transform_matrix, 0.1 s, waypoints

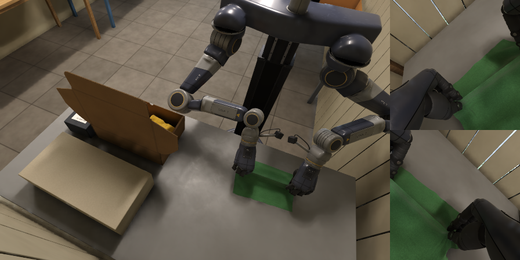R 411 39 829, -1 4 -100, 98 19 0, 0, tips 15 40 124, 21 51 126, 2 48 124, -13 47 122, -28 49 109. L 405 221 830, -1 -4 -100, -100 8 0, 0, tips 15 -40 125, 22 -51 126, 5 -50 126, -12 -47 122, -28 -49 110. Base. Camera 858 -24 1642, -55 -21 -81, -40 92 4
right matrix: -0.193 0.981 -0.010 0.411 0.981 0.193 0.036 0.039 0.037 -0.003 -0.999 0.829; gripper: 0.000; thumb: 0.015 0.040 0.124; index: 0.021 0.051 0.126; middle: 0.002 0.048 0.124; ring: -0.013 0.047 0.122; little: -0.028 0.049 0.109
left matrix: -0.083 -0.996 -0.006 0.405 -0.996 0.084 -0.037 0.221 0.037 0.003 -0.999 0.830; gripper: 0.000; thumb: 0.015 -0.040 0.125; index: 0.022 -0.051 0.126; middle: 0.005 -0.050 0.126; ring: -0.012 -0.047 0.122; little: -0.028 -0.049 0.110
base: 0.000 0.000 0.000

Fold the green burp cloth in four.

right matrix: -0.196 0.981 -0.011 0.411 0.980 0.196 0.024 0.039 0.026 -0.006 -1.000 0.839; thumb: 0.020 0.076 0.104; index: 0.018 0.028 0.114; middle: 0.005 0.039 0.119
left matrix: -0.086 -0.996 0.003 0.403 -0.996 0.086 -0.031 0.221 0.030 -0.006 -1.000 0.840; thumb: 0.020 -0.077 0.105; index: 0.019 -0.028 0.114; middle: 0.005 -0.038 0.119; ring: -0.012 -0.048 0.122; little: -0.027 -0.050 0.110
base: -0.001 -0.001 0.000
